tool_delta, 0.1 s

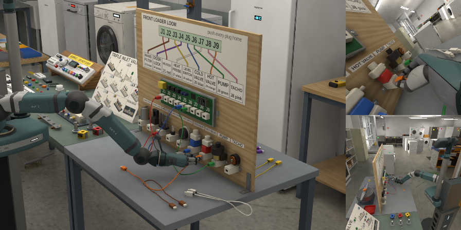R 99 919 2069, 82 16 56, 56 0 -83, 4, tips 15 33 124, 16 60 126, 6 45 66. Base. Camera 995, 0 33 94, 100 1 0

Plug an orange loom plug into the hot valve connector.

R501500506500500500496t503531486i506469484m500500498 B500500500
